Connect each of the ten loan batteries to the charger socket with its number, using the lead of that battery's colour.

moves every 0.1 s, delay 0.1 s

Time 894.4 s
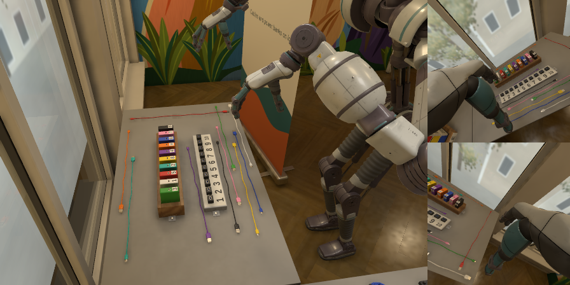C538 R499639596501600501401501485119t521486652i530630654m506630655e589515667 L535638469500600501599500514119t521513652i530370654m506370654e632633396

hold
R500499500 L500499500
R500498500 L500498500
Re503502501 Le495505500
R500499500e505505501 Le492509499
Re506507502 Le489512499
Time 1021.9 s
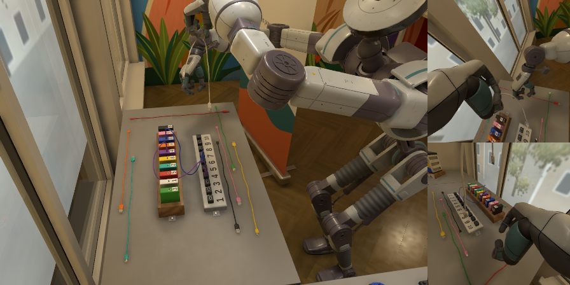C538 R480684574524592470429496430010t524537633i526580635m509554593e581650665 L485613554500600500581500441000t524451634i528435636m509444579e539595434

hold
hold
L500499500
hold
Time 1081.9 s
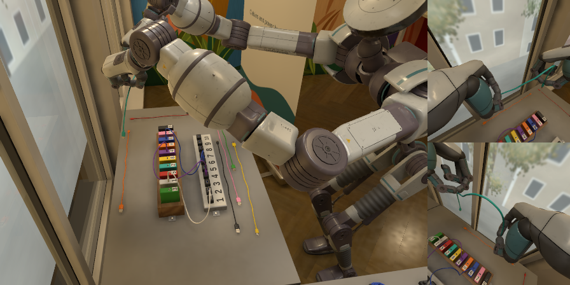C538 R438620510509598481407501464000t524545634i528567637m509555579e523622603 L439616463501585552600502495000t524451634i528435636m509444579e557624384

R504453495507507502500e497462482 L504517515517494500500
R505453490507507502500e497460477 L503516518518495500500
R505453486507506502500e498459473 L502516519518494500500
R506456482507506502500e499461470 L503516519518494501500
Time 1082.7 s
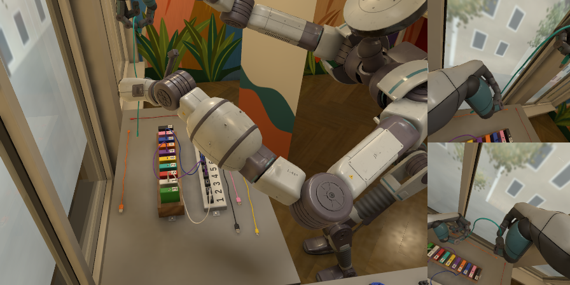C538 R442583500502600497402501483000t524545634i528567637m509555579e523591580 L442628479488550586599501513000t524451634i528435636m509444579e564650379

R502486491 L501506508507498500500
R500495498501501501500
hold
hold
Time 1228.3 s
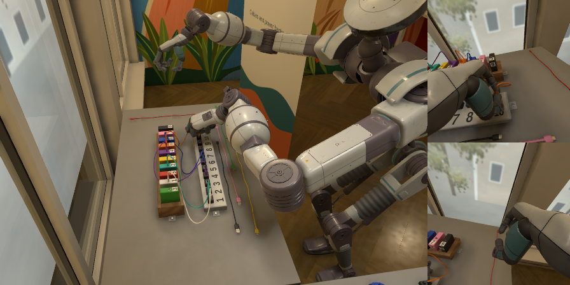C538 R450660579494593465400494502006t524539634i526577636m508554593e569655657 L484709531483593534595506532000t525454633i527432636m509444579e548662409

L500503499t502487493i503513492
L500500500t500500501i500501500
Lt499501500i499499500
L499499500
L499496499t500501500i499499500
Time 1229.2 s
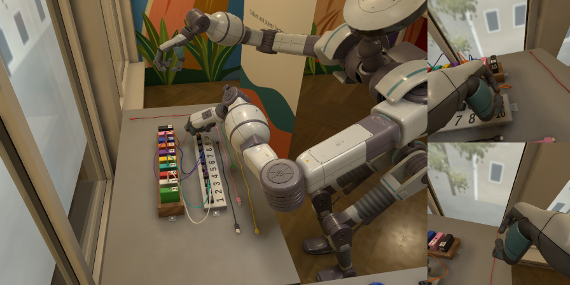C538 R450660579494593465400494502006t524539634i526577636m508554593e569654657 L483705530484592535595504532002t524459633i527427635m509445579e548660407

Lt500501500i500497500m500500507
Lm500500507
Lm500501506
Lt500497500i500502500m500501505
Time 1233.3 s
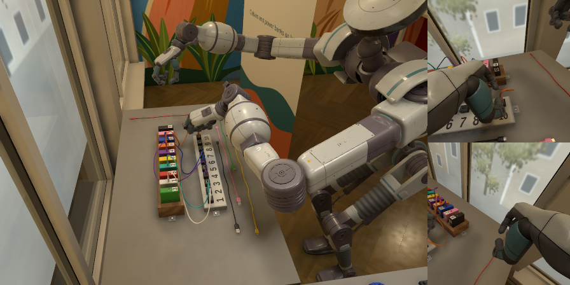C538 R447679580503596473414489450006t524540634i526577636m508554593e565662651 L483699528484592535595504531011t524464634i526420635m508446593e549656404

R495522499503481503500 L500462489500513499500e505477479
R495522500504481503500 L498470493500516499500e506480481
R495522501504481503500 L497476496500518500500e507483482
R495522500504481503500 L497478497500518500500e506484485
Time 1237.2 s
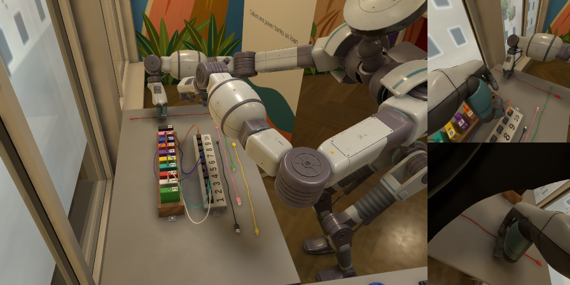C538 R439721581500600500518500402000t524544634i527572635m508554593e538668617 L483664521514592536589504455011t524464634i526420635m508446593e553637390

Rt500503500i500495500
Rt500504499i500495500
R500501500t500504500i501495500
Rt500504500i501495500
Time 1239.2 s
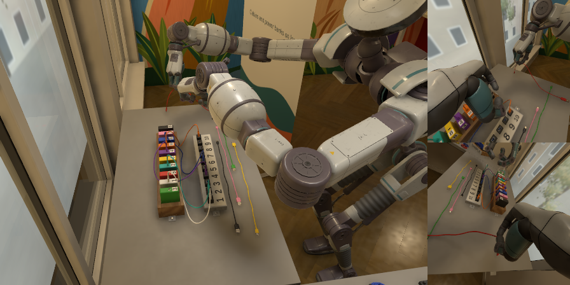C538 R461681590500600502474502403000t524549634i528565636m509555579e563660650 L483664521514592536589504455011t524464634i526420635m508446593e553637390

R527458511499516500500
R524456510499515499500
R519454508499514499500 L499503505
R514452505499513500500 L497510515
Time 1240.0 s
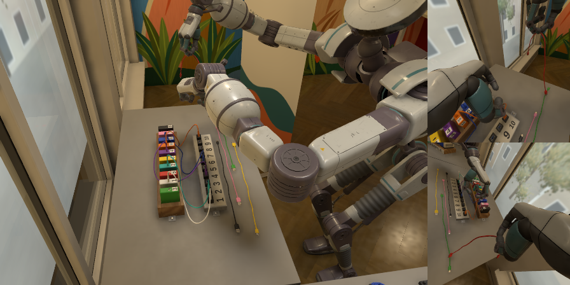C538 R474643595500600501441500419000t524549634i528565636m509556579e572645661 L481672534514592536589504455011t524464634i526420635m508446593e548641399

R501473490 L495518529e489506523
R501476489 L495518529
R501478490 L496518530
R502479491 L496518530
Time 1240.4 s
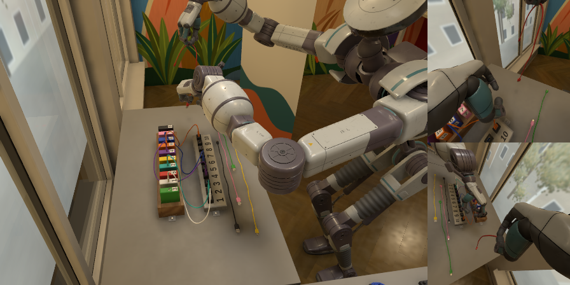C538 R474632590500600501441500420000t524549634i528565636m509556579e565643657 L479679546514592536589504455011t524464634i526420635m508446593e543644410

R502480490 L496518529
R501481490 L496519529e492508526
R501483489 L496518528e493506525
R501484490 L497515525
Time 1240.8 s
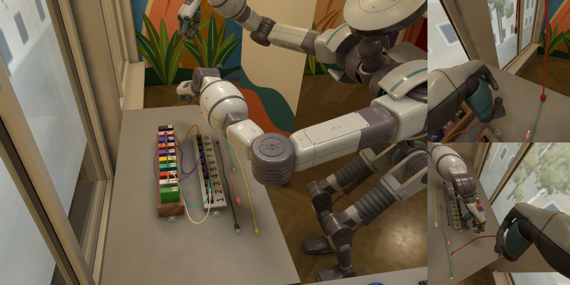C538 R475624586500600501441500419000t524549634i528565636m509556579e560640653 L477687559514592536589503455011t524464634i526420635m508446593e539648421

R501487492 L498511517
L499506508
hold
hold
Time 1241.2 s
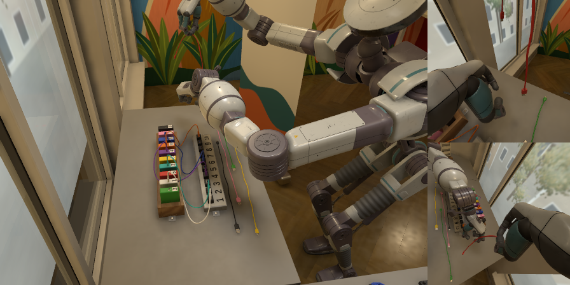C538 R475620584500600501441500419000t524549634i528565636m509556579e558639652 L476690563514592536589504455011t524464634i526420635m508446593e539649425

hold
hold
hold
hold
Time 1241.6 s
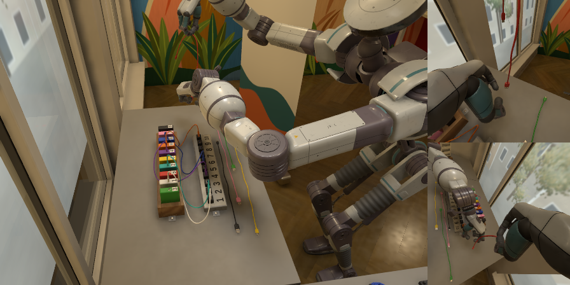C538 R475620584500600501441500419000t524549634i528565636m509556579e558639652 L476690563514592536589504455011t524464634i526420635m508446593e539649425

hold
hold
hold
hold
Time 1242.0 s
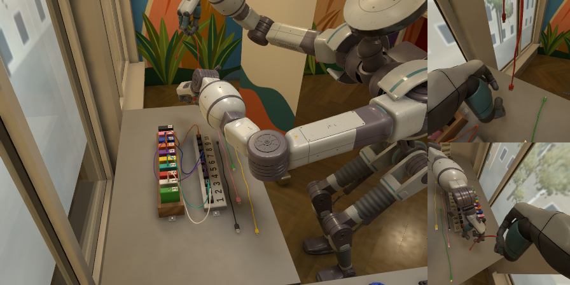C538 R475620584500600501441500419000t524549634i528565636m509556579e558639652 L477690563514592536589504455011t524464634i526420635m508446593e539649425

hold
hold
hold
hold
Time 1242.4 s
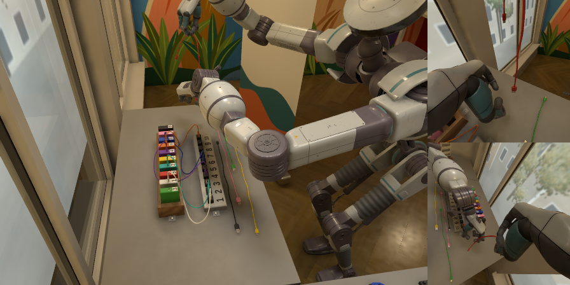C538 R475621584500600501441500419000t524549634i528565636m509556579e558639652 L477690563514592536589504455011t524464634i526420635m508446593e539649425

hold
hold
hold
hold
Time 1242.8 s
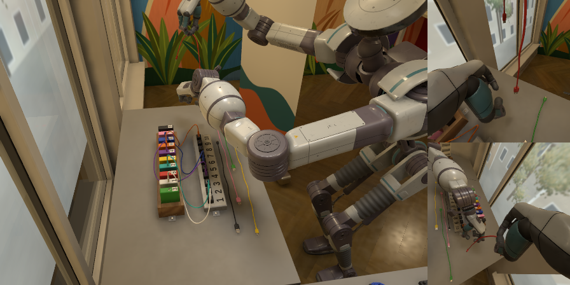C538 R475621584500600501441500419000t524549634i528565636m509556579e558639652 L477690563514592536589504455011t524464634i526420635m508446593e539649425

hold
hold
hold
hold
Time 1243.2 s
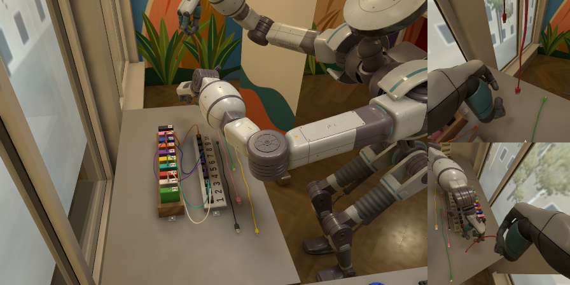C538 R475621584500600501441500419000t524549634i528565636m509556579e558639652 L477690563514592536589504455011t524464634i526420635m508446593e539649425

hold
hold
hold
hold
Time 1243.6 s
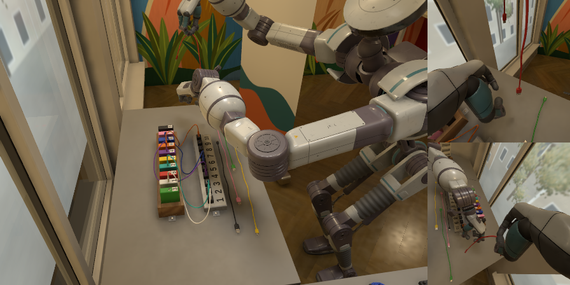C538 R475621584500600501441500419000t524549634i528565636m509556579e558639652 L477690563514592536589504455011t524464634i526420635m508446593e539649425

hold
L506501511
L511503523
R500500501 L516504529
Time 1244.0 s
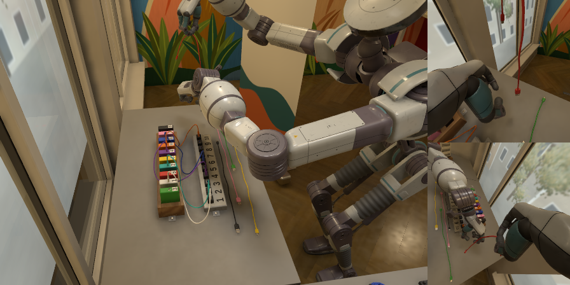C538 R475620584500600501441500419000t524549634i528565636m509556579e558639652 L479691568514592536589504455011t524464634i526420635m508446593e538650429

L516503528e496500519
L514501522
L511499516
L506500507
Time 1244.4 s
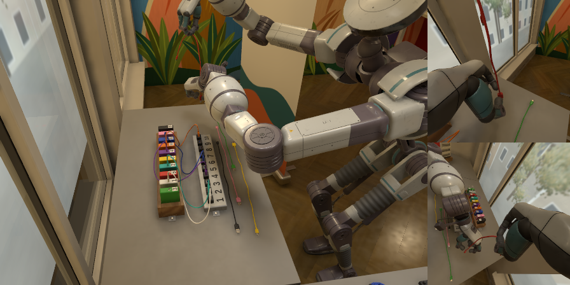C538 R475620584500600501441500419000t524549634i528565636m509556579e558639652 L485691577514592536589504455011t524464634i526420635m508446593e537651435

hold
hold
hold
Lt500497500i500503500
Lt500495499i500505500
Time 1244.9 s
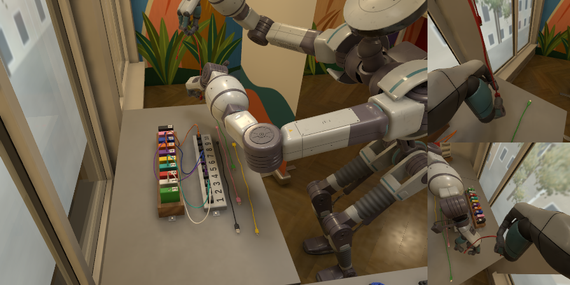C538 R475620584500600501441500419000t524549634i528565636m509556579e558639652 L485691578514592536589504455010t524463634i526421635m508446593e537651436

hold
Lt500497500i501505500
Lt500498500i501505500
Lt500498500i501505500
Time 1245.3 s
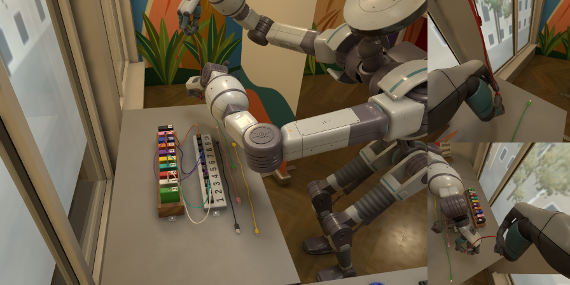C538 R475620584500600501441500419000t524549634i528565636m509556579e558639652 L485691578514592536589504455002t524459633i527427636m508446593e537651436

Lt500497500i500505500
Lt500496500i500505500
Lt500496500i500505500
Lt500500499i500501499
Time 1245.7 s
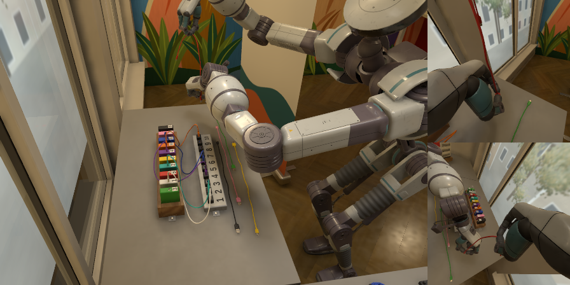C538 R475620584500600501441500419000t524549634i528565636m509556579e558639652 L485691578514592536589504455000t524456634i527432636m508446593e537651436

Lt502492495i502508494m500500498
Lt503483490i504516489m501501496
Lt504477487i505521486
Lm500500496
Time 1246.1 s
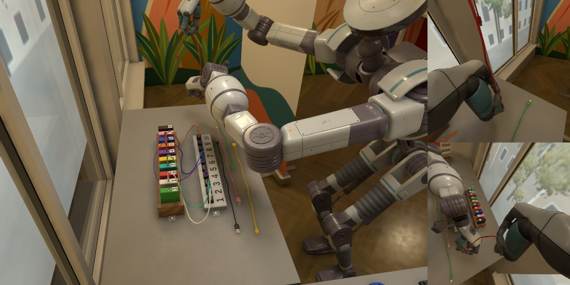C538 R475620584500600501441500419000t524549634i528565636m509556579e558639652 L485691578514592536589504455000t524455632i528433635m509446590e537651436

Li505521486m500500496
Lt504477487m500500496
Li505522485m500500496
hold
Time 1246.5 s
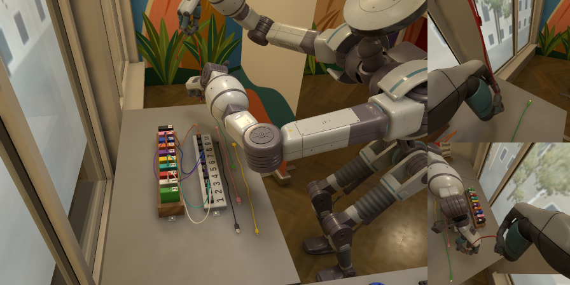C538 R475620584500600501441500419000t524549634i528565636m509556579e558639652 L485691578514592536589504455000t524455633i527433635m509446585e537651436

Lm500500496
R500503500498502498500 L500494493499500500500
R499507498495507496500 L501484478498498500500m500500497
R498511497493511494500 L502474465497495500500m500499498e502481472
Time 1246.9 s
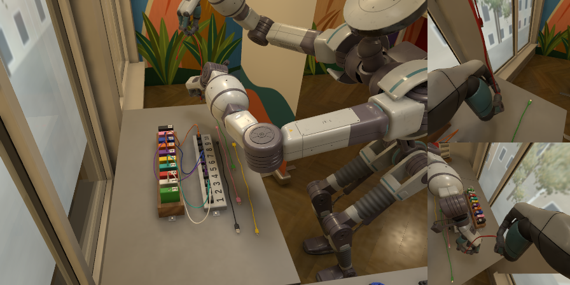C538 R475622584502600497437499422000t524549634i528565636m509556579e559640652 L485689574513593535590503456000t524455633i528433635m509446581e537649433

R498513496491513493500e511506508 L503470458496494500500e504476467
R498513496491514493500 L503468456496494500500m500498498e505475467
R498514497491514493500 L503467456496494500500e507475467
R498515497490514493500 L502467456495494500500e508475468
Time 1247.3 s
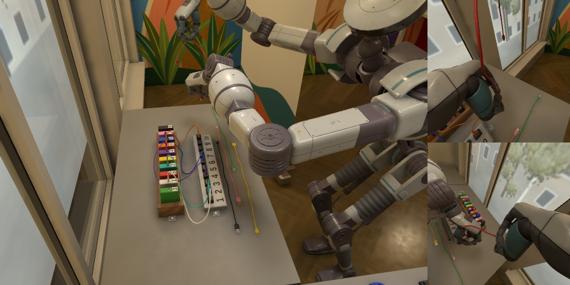C538 R475627582511598484423498436000t524549634i528565636m509556579e563643655 L486676556510594531593502464000t524455633i528433635m509444579e539639418

R498514496490514493500 L501465457495494500500e508473472
R499515495489513493500 L502464460495494499500e508471475
R499514494488512493500 L501459463495493499500e507467481
R499515493487511493500 L500456467494492500500e506466486
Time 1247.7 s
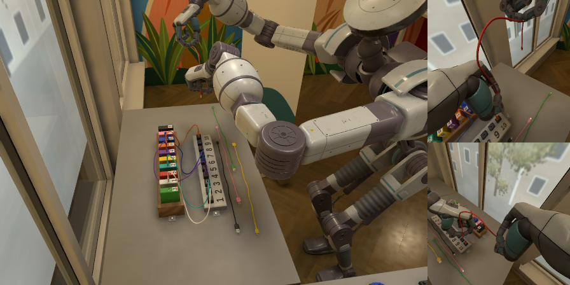C538 R474633579516592466412498453000t524549634i528565636m509556579e569646659 L487660538507596526596500473000t524455633i528433635m509444578e543628407

R499515491487511494500 L499453472493491500500e504463494
R499515489486510494500 L497450480493491500500e502459502
R500514488484508494500 L495446487493490500500e500454511
R500516486483507495500 L494446496493490500500e498453521
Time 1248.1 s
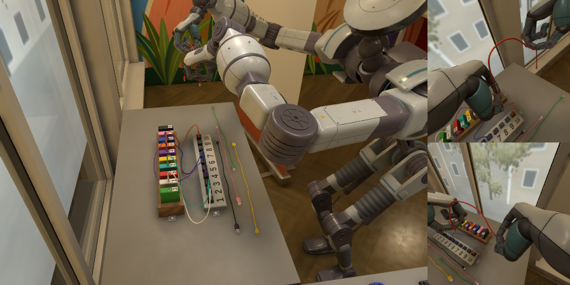C538 R474639573518582445406499466000t524549634i528565636m509556579e575650662 L486639528503598518599499487000t524455633i528433635m509444578e544611406

R500515486483507495500 L493446504492490500500e497453529
R500515485483506495500 L492446512492490500500e496454538
R500514484483506496500 L492447518493490500500e497456543
R500515483483506496500 L491450523494491501500e498459548
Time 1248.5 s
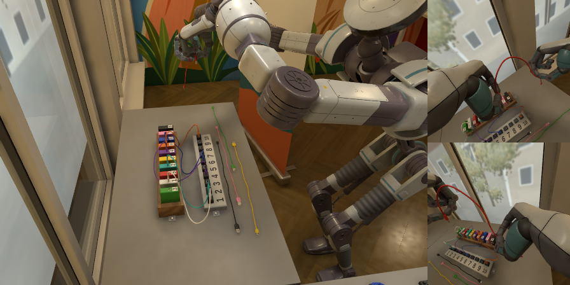C538 R474644566518564426403498476000t524549634i528565636m509556579e582656664 L482617532502600509600498502000t524455633i528433636m509444578e543593420

R501514484483506495500 L491453527494491501500e501460551
R501513485484505496500 L492458527494492501500e503464550
R501512488487504497500 L493466524495494501500e504471544
R500508492491503498500 L495477516497496501500
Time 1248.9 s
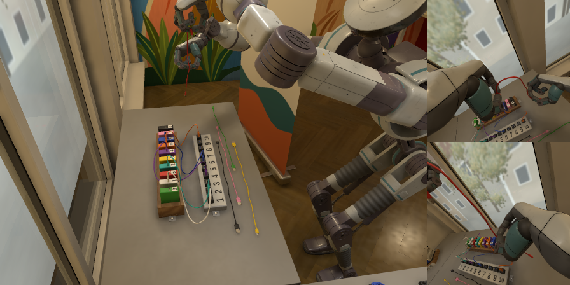C538 R474649559515545412401500483000t524549634i528565636m509556579e587662665 L479599542501600501599499513000t524455633i528433636m509444578e544578441

R500504495 L497490506
L499498500500499501500
hold
L500500500
